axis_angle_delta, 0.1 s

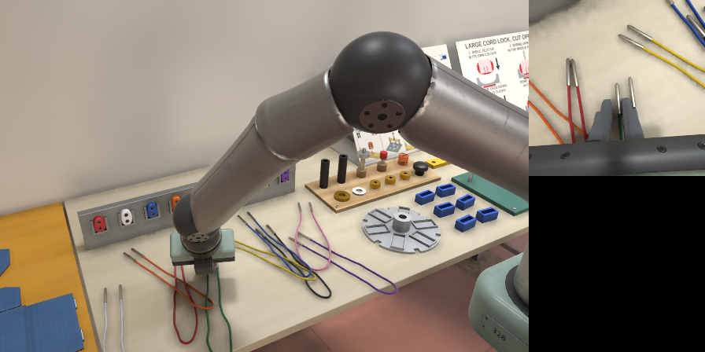R 448 -433 15, -18 -47 -87, -94 35 0, 13. Camera 663 232 606, -40 -77 -49, -89 46 0

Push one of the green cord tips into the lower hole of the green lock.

position: 0.0 0.0 -0.1; rotation: 0.93 -0.36 0.04 0.1; gripper: 1.3
